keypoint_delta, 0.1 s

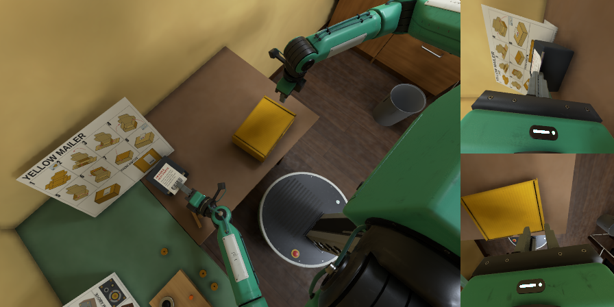R 167 711 442, 0 100 1, 62 0 78, 30. L -237 812 127, -79 19 58, 16 98 -11, 0. Base. Camera 1694, -5 95 30, 100 6 0

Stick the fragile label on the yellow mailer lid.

R499500500 L500500500500501500501510499 B500500500
